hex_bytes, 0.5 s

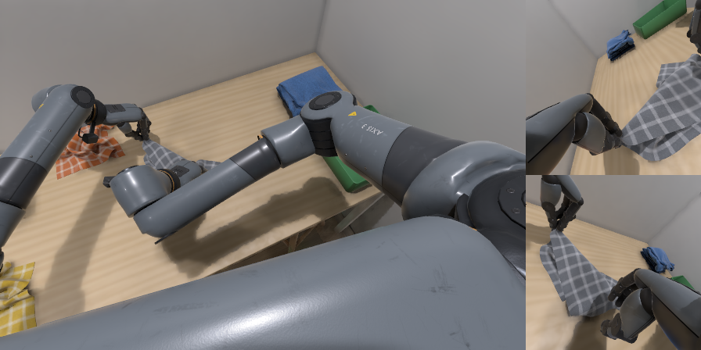R -196 581 260, -3 100 -6, 38 7 92, 34, tips 17 21 124, 26 72 124, 6 72 124, -15 72 121. L -361 590 437, 0 100 0, -72 0 -69, 0, tips 14 -38 124, 24 -50 125, 6 -51 125, -13 -48 121. Base. Camera 661, 0 89 46, 100 0 0

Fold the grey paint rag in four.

8E77C9A4A8627FF86EA3F800800800800800800800800800800800800800800800800800800FFF800800800800800800800800800800800800800800800
